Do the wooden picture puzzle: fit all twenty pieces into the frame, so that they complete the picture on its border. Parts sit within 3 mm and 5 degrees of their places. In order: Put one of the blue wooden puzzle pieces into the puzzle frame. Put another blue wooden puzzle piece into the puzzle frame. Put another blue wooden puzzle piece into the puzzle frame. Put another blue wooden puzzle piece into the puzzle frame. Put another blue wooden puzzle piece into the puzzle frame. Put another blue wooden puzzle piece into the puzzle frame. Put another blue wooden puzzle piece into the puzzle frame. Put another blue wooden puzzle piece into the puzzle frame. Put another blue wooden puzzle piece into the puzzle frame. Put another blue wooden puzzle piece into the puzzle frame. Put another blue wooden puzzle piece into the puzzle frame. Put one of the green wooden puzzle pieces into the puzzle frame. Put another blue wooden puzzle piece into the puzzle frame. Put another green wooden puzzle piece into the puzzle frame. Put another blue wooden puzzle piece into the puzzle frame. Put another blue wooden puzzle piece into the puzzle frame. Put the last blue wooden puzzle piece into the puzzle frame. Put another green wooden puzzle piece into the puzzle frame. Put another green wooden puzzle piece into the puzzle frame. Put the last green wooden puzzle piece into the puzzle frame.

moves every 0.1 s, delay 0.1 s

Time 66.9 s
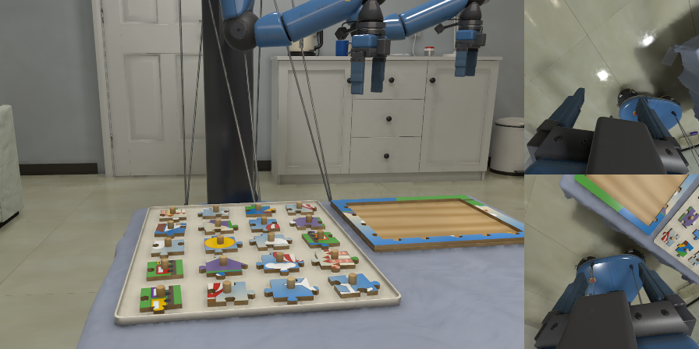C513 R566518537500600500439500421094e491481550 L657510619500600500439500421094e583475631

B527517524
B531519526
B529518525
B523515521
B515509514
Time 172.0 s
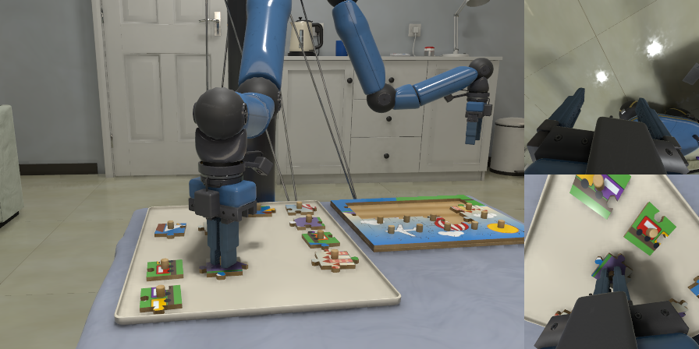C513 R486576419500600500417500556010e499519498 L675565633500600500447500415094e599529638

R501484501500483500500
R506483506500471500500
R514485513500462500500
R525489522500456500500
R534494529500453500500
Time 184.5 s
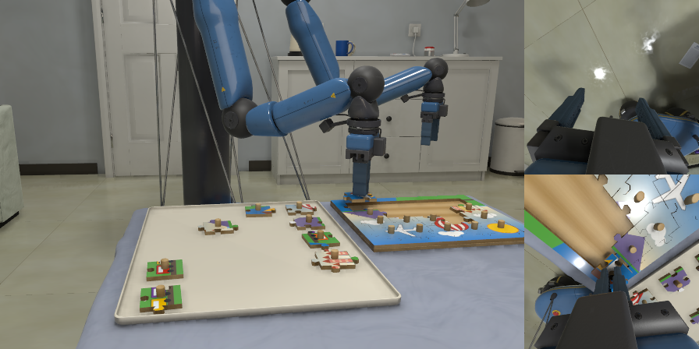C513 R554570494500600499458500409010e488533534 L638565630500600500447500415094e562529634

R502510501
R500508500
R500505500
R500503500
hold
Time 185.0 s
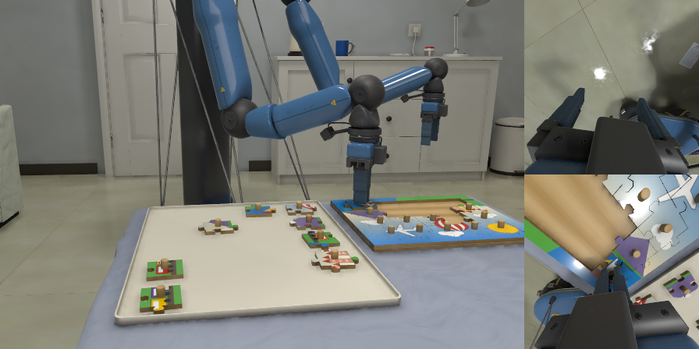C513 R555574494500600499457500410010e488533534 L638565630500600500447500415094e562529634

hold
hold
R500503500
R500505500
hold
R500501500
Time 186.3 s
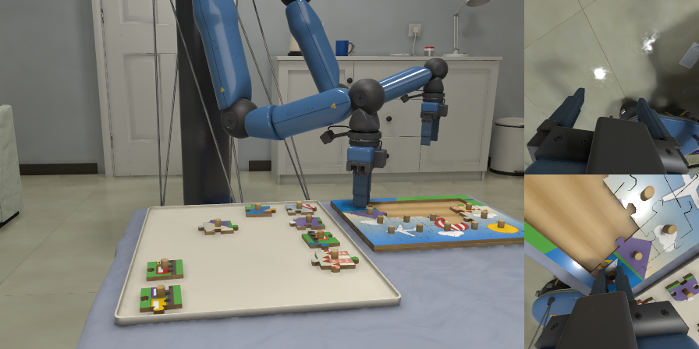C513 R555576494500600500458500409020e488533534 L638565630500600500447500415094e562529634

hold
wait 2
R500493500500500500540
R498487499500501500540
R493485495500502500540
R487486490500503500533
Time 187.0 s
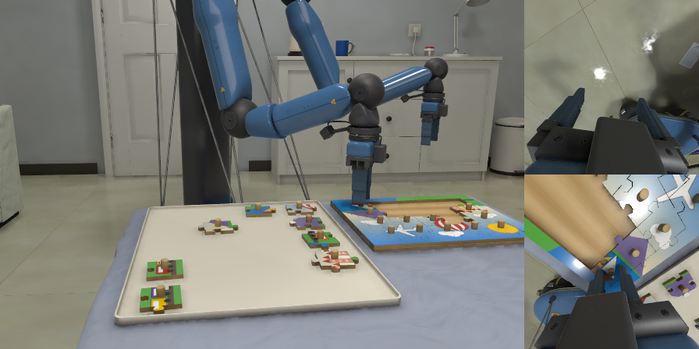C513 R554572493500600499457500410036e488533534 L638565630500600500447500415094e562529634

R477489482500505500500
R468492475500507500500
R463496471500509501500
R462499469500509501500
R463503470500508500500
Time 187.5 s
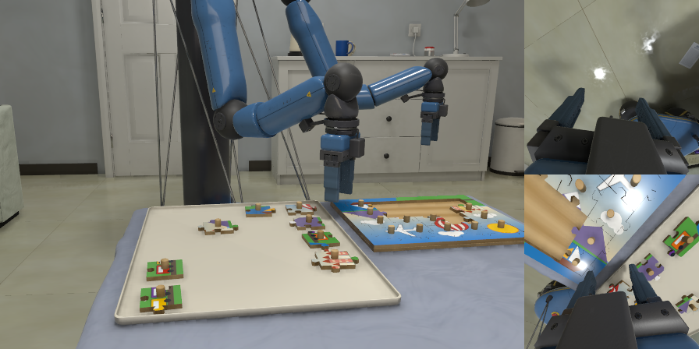C513 R536568479500600500444500417062e482534532 L638565630500600500447500415094e562529634

R466506473500508500500
R474506480500506501500
R483505487499504501500
R492503493
R498501498
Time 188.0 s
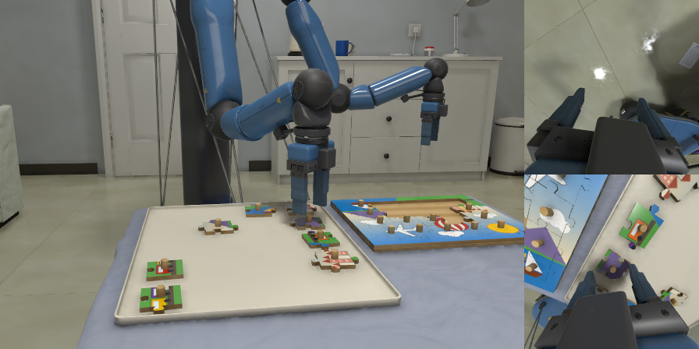C513 R524571469500600500437500423062e479534532 L638565630500600500447500415094e562529634

R500500500500500500500
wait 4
R501507500500500500460
R501514501500500500460
R501513501500500500460
R500508500
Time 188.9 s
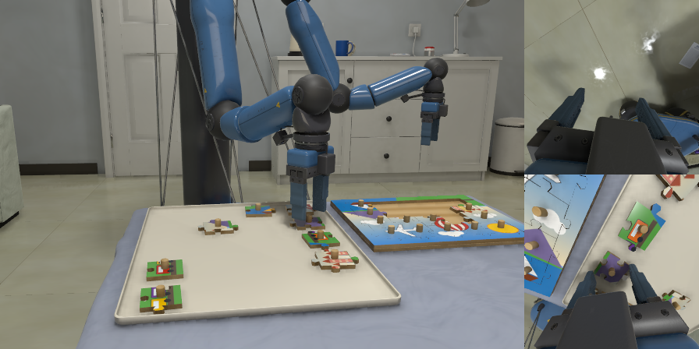C513 R524574469500600500437500423062e479534532 L638565630500600500447500415094e562529634

hold
R500501500500500500460
R500500500500500500468
hold
hold
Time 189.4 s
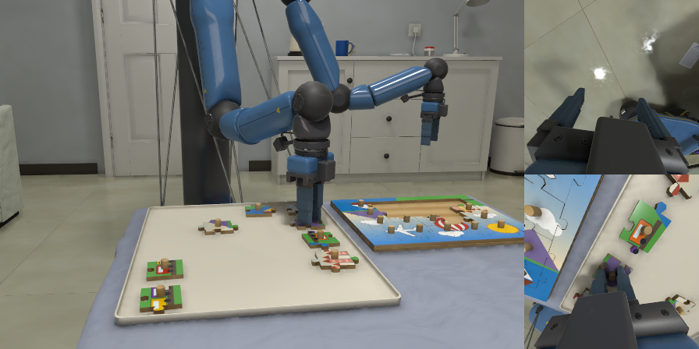C513 R524576469500600500437500423022e479534533 L638565630500600500447500415094e562529634

hold
hold
R500492501500493500500
R501484501500484500500
R509482502500473500500
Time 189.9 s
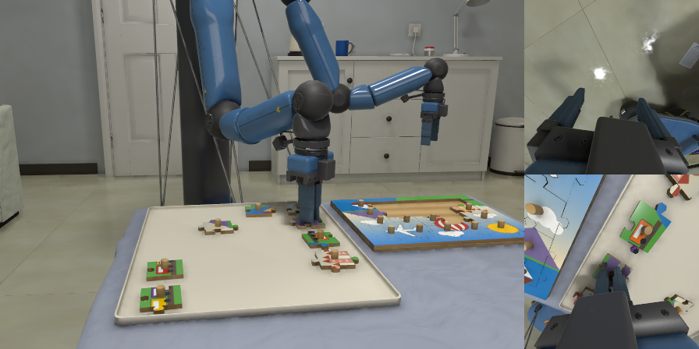C513 R524575470500600500440500420010e479534533 L638565630500600500447500415094e562529634

R520483505500463500500
R535487509500457500500
R548492513500455500500
R555496515500455500500
R557499516500455500500
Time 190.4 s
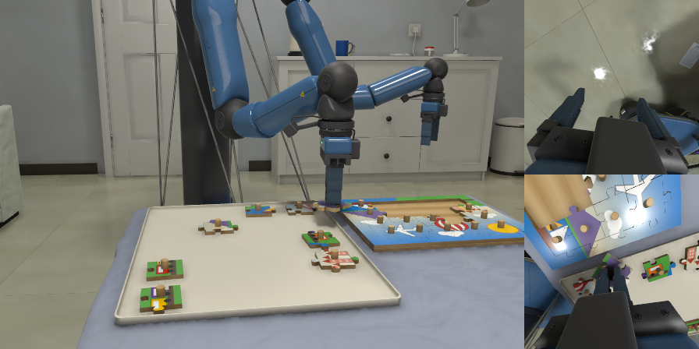C513 R542567474500600499515499401010e489532527 L638565630500600500447500415094e562529634

R556502515501456499500
R551505514501460499500
R539506511500469499500
R526505507500479499500
R512503503500490499500
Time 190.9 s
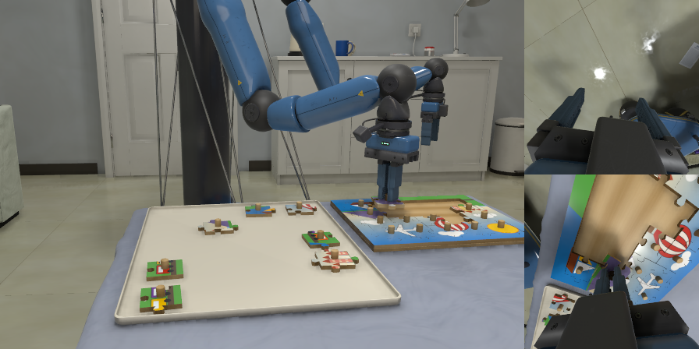C513 R568569481500600500574500433010e502527524 L638565630500600500447500415094e562529634

R503501501
hold
hold
hold
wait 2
R500504500
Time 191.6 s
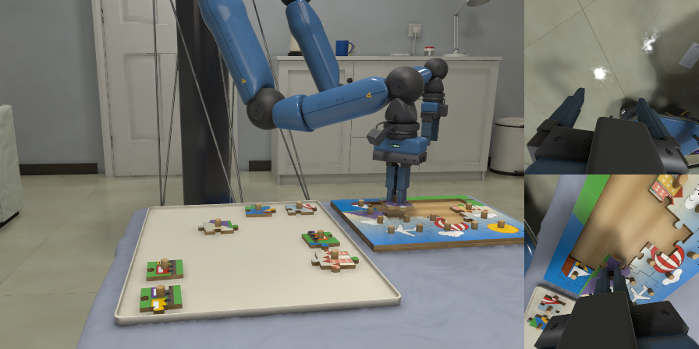C513 R571570482500600500580500440010e504526524 L638565630500600500447500415094e562529634

R499509500
R499510500
R500507500
R500505500
R500503500
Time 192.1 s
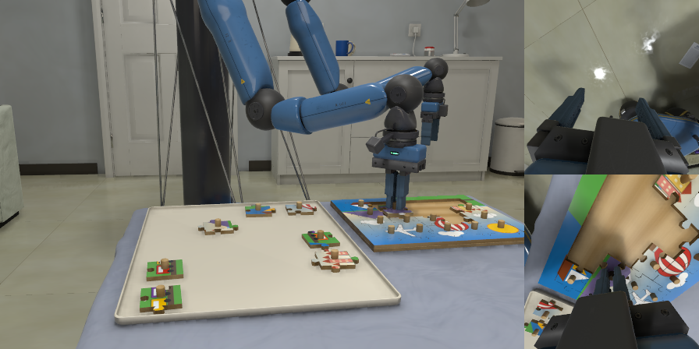C513 R571574482500600500580500440010e503527524 L638565630500600500447500415094e562529634

R500501500
hold
hold
R500503500
R500505501
R499503501
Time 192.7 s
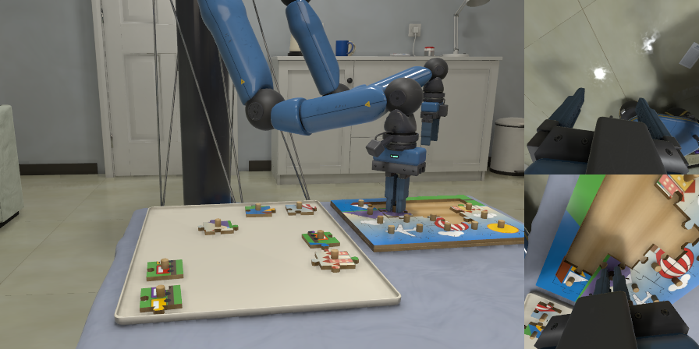C513 R571575482500600500580500440010e503527524 L638565630500600500447500415094e562529634

hold
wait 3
R500500500500500500510
hold
hold
hold
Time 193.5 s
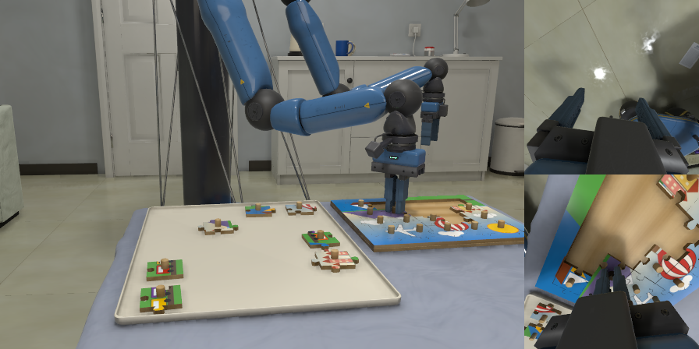C513 R570576482500600500580500440010e503527524 L638565630500600500447500415094e562529634

hold
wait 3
R500494500500508500540
R499488500500517500540
R493486500500528500540
R485488501500538500533
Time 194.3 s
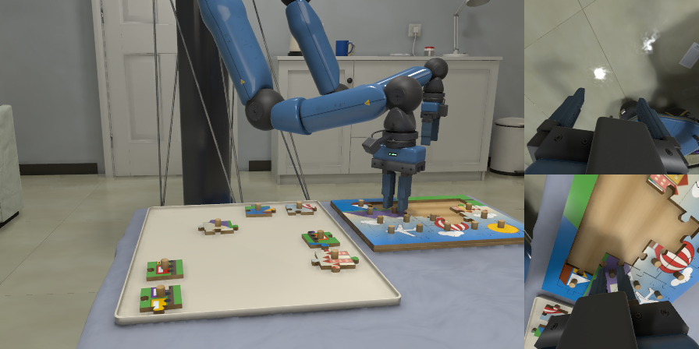C513 R570572482500600500567500426036e502527524 L638565630500600500447500415094e562529634

R475491502500544500500
R465494503500547500500
R460496503500548500500
R459497503501548500500
R458498503501548500500
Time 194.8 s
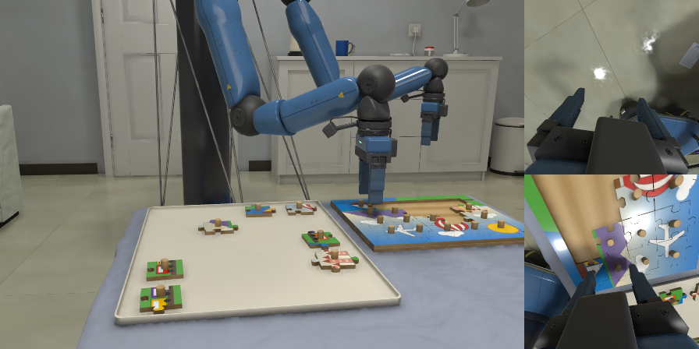C513 R553568484501600499487499401062e489532530 L638565630500600500447500415094e562529634

R457498504500547500500
R458499504499547500500
R458500503500548499500
R458501503500548499500
R458502503500548500500
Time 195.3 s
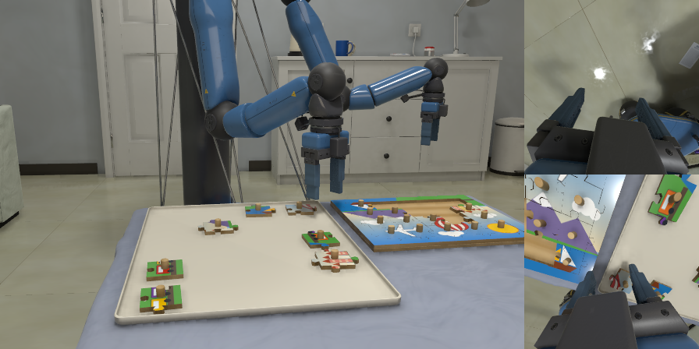C513 R529568486502600499413501451062e473535541 L638565630500600500447500415094e562529634

R457502504501547501500
R457503504502547501500
R460504503501545501500
R463504503501542501500
R472504503501532501500
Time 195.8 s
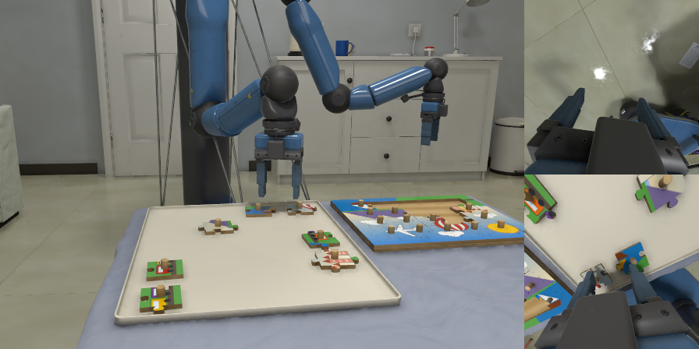C513 R508569487500600500404500529062e466535551 L638565630500600500447500415094e562529634

R482504502500521501500
R491502500499510500500
hold
hold
hold
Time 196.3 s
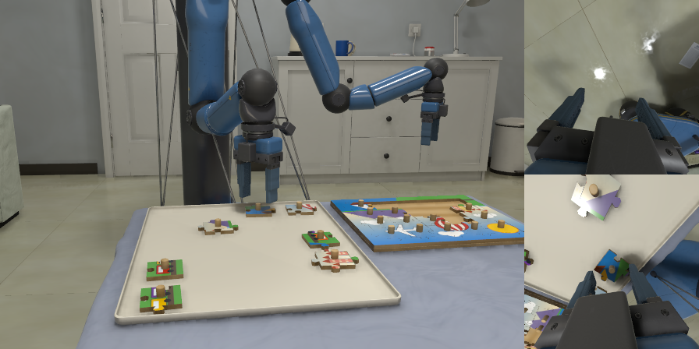C513 R499571488500600500421500561062e464535557 L638565630500600500447500415094e562529634

hold
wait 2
R500508500500500500460
R500515500500500500460
R500513500500500500460
R500507500500500500460
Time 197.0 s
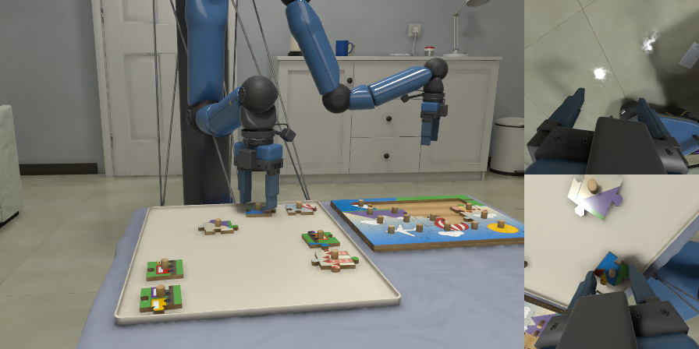C513 R499575488500600500421500561045e463534558 L638565630500600500447500415094e562529634

R500503500500500500460
R500501500500500500470
hold
hold
hold
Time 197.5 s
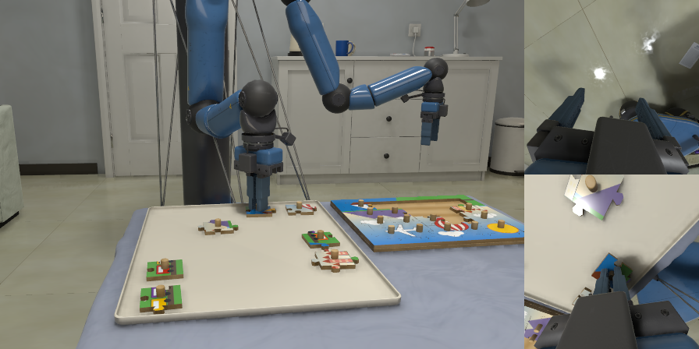C513 R499576488500600500421500561010e463534558 L638565630500600500447500415094e562529634

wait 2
R500491500500493500500
R501484500500483500500
R506483500500471500500
R514485502500461500500
R525489503499455500500
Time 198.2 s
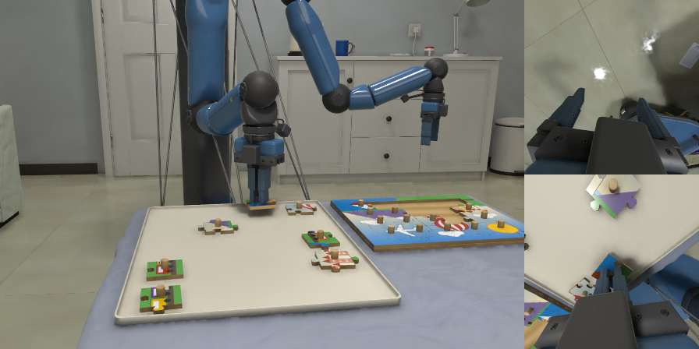C513 R500571488500600500408500538010e464535556 L638565630500600500447500415094e562529634

R534493503498453499500
R539496504498452499500
R541497504498452499500
R541497504499452500500
R541498504499452500500
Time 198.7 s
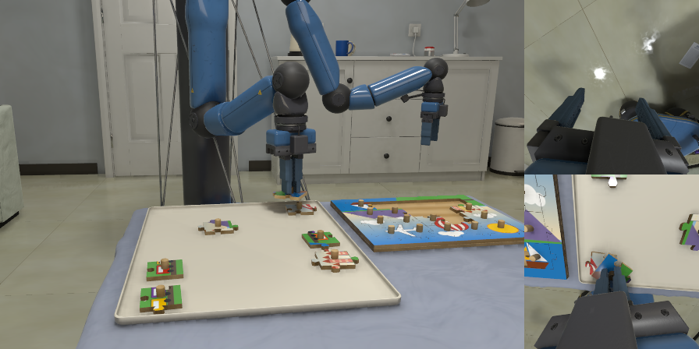C513 R521567490502600497418500443010e469536545 L638565630500600500447500415094e562529634

R541499505499452500500
R541499505500452501500
R541500505500452502500
R540501505501452502500
R540502505501452502500
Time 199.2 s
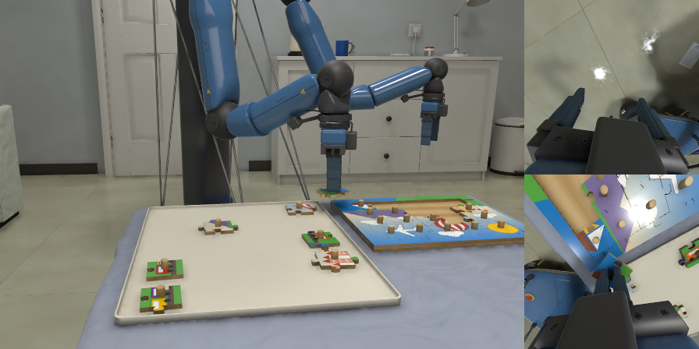C513 R544567493501600498497498400010e483534536 L638565630500600500447500415094e562529634

R540502505501452501500
R539503504500453500500
R536504504500457500500
R527504503500468500500
R518503502500479499500
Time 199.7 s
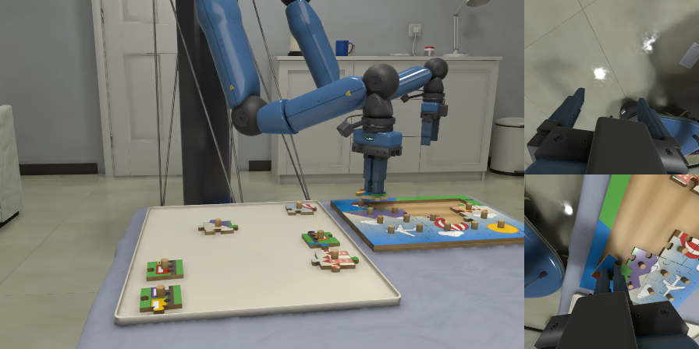C513 R565569496499600500574501433010e498530531 L638565630500600500447500415094e562529634

R509501501500489499500
hold
hold
hold
hold
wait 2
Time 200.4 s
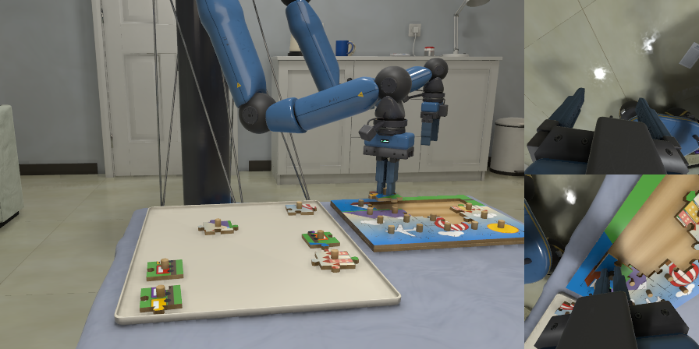C513 R569570496500600500583500444010e499530530 L638565630500600500447500415094e562529634

R500505500
R499510500
R499510500
R500507500
R500505500
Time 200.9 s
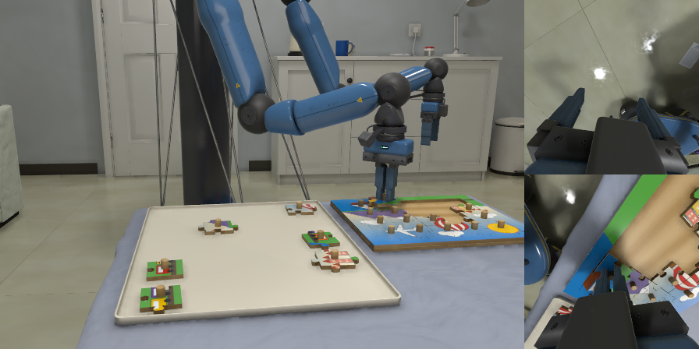C513 R569574496500600500583500444010e498530531 L638565630500600500447500415094e562529634

hold
R500501500
hold
hold
R500501501
hold
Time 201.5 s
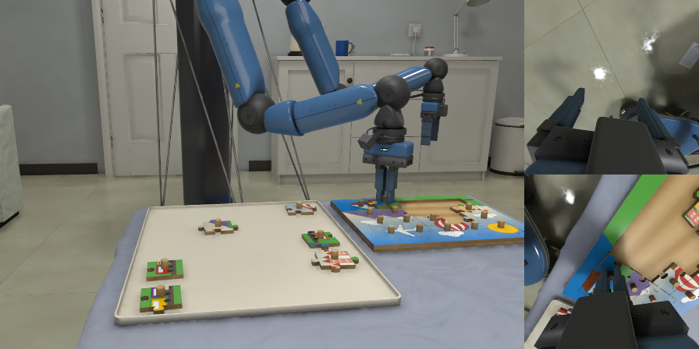C513 R568574496500600500583500444010e498530531 L638565630500600500447500415094e562529634

R499501501500499500500
hold
R499500499
R500499499501501500500
R501499499500500500500
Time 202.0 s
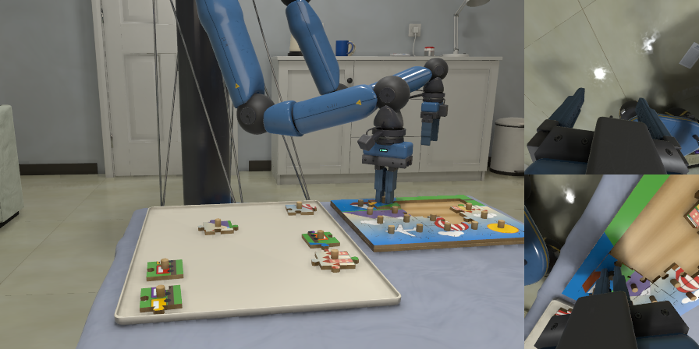C513 R568574496500600500583500444010e498530531 L638565630500600500447500415094e562529634

R501500500500499500500
hold
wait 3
R499500500
hold
hold
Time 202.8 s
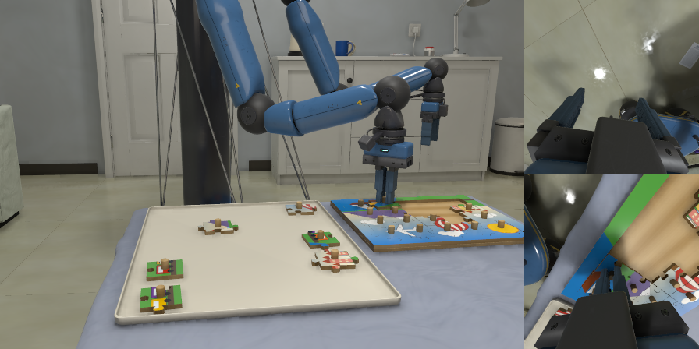C513 R568575496500600500583500444010e498530531 L638565630500600500447500415094e562529634

hold
R500502501
R500505500
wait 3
R500500500500500500510
hold
hold
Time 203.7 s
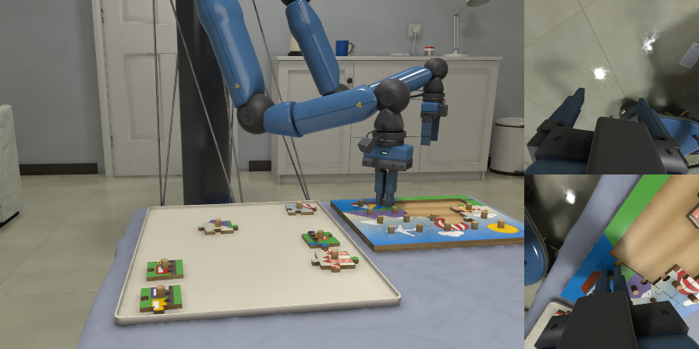C513 R568576496500600500583500444010e498530531 L638565630500600500447500415094e562529634

hold
hold
hold
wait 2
R500494500500505500540
R499488500500510500540
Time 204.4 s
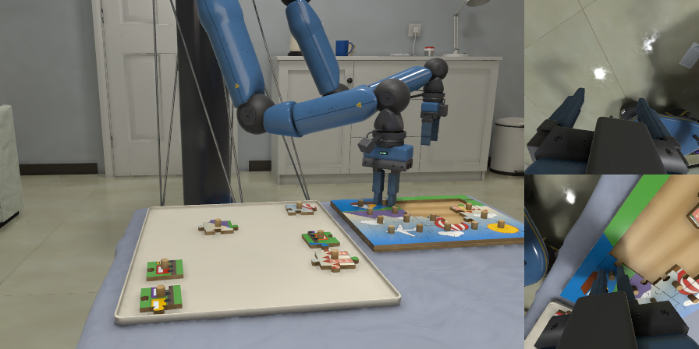C513 R568575496500600500581500442020e498530531 L638565630500600500447500415094e562529634

R491486497500516500540
R479487492500521500540
R463490486500525500530
R450494481500527500500
R444496479500527500500
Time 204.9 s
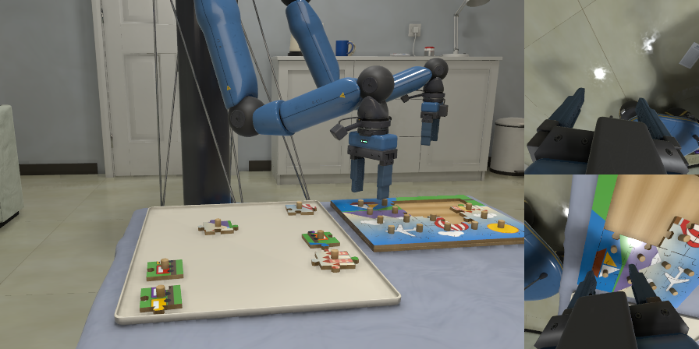C513 R556569491501600500555500417062e492532531 L638565630500600500447500415094e562529634

R441497478500526500500
R439498478499526500500
R438499477498527500500
R439500477499527500500
R439501477500527500500
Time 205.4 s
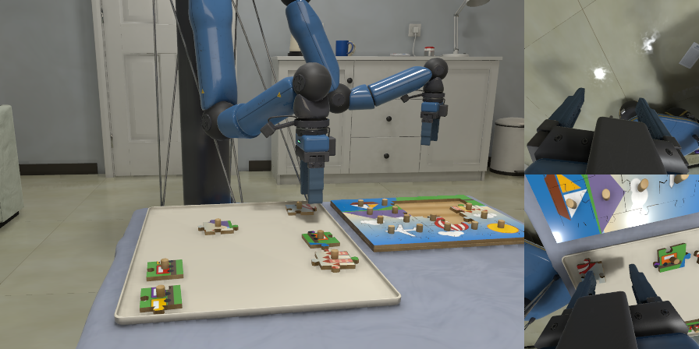C513 R520568478502600498502498400062e474535539 L638565630500600500447500415094e562529634

R438502477500527501500
R439503477501527502500
R441504478501526502500
R446505480501523501500
R458505485500518501500
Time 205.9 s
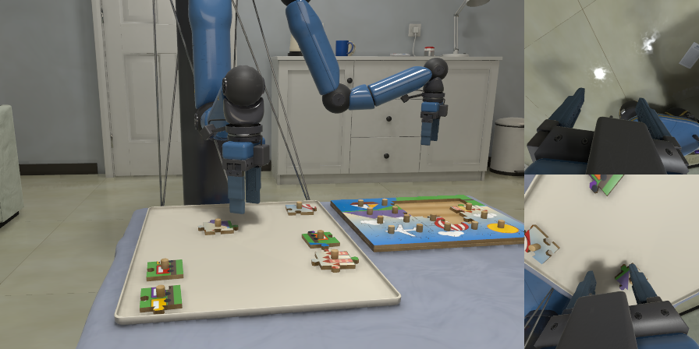C513 R487570466501600500454500411062e471535540 L638565630500600500447500415094e562529634

R472504489500512501500
R486502494
R496501498499501501500
hold
hold
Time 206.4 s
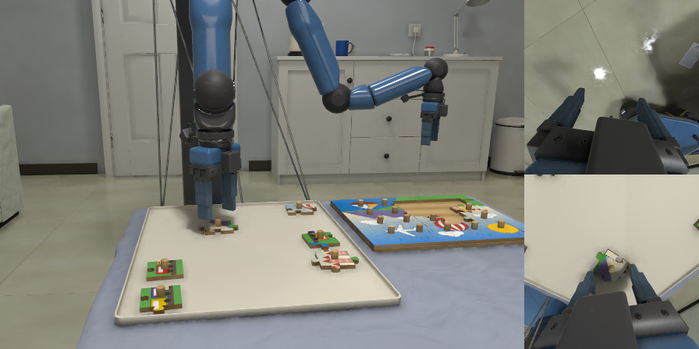C513 R480571463500600499444500417062e470535539 L638565630500600500447500415094e562529634

hold
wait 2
R500507500500500500460
R501514500500500500460
R501512500500500500460
R500507500
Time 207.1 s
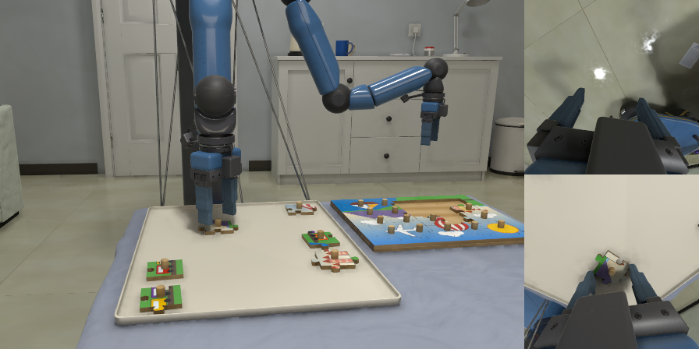C513 R480575463500600499444499417062e470535541 L638565630500600500447500415094e562529634

R500503500
R500501500500500500460
R500500500500500500467
hold
hold
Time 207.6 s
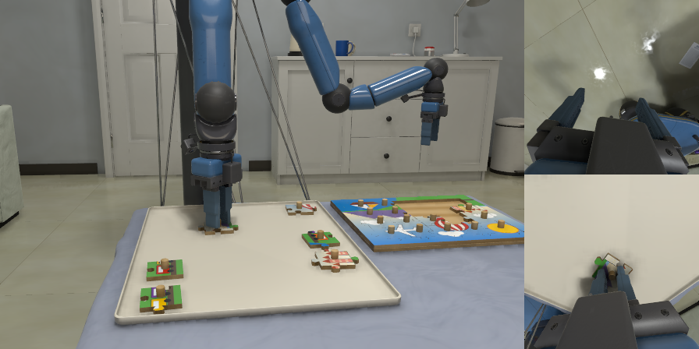C513 R480576463500600499444499417022e470536541 L638565630500600500447500415094e562529634

hold
hold
hold
R500492500501497500500
R502484500500492500500
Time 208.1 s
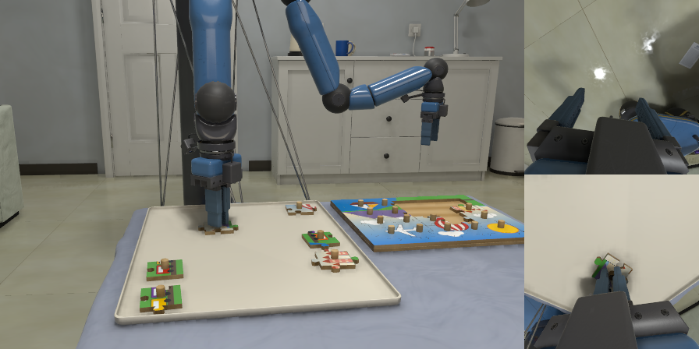C513 R480575463500600500446500416010e470535540 L638565630500600500447500415094e562529634

R510482502499486500500
R521485504499481500500
R537489507499479500500
R550493509499478499500
R558496511499477499500
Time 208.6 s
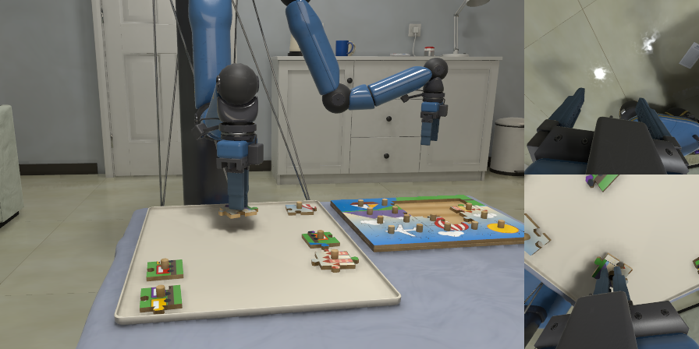C513 R496568466500600497478498402010e472535539 L638565630500600500447500415094e562529634

R561497513499477499500
R562498513500477499500
R562498513501477499500
R562499513502477500500
R562500513502477501500
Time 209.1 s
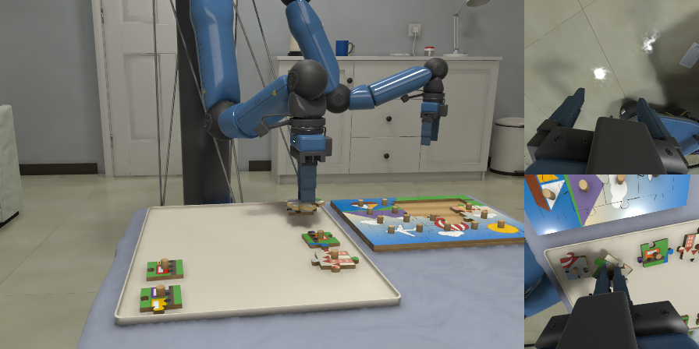C513 R526566472501600498519498402010e478535534 L638565630500600500447500415094e562529634

R562501513501477501500
R562501513501477500500
R562502513501477500500
R562503512500477499500
R560503512500478499500
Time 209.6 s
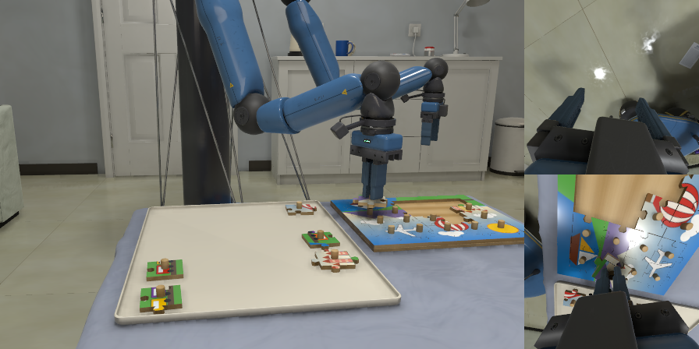C513 R564568480500600500563500422010e500528524 L638565630500600500447500415094e562529634

R555504511500480499500
R542504508500485499500
R527503505500490499500
R513502502500495499500
hold
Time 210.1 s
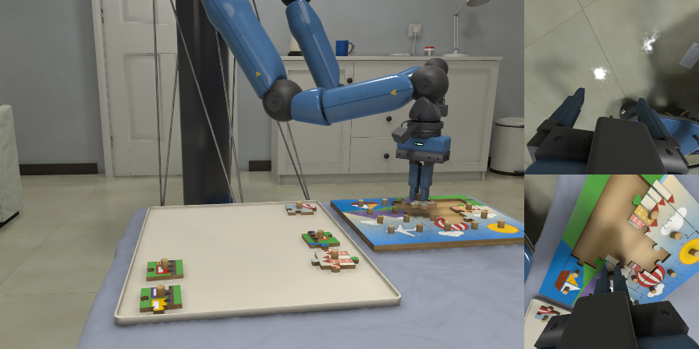C513 R584569484500600500580500440010e513521522 L638565630500600500447500415094e562529634

R500500500
hold
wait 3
R500505500500499500500
R500510500
R500509500
